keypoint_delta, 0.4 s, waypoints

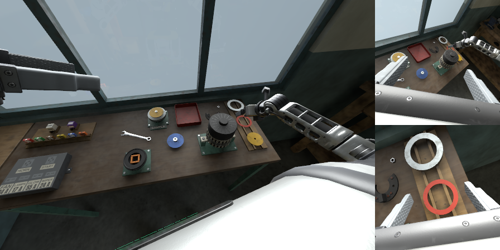R 321 490 456, -2 84 55, 100 0 3, 100. L -186 113 195, 60 51 62, 77 -15 -62, 110. Base. Head -20 52. Camera 1343, 0 79 62, 100 0 0

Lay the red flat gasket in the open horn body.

R498543500502501499502499499 B500500500
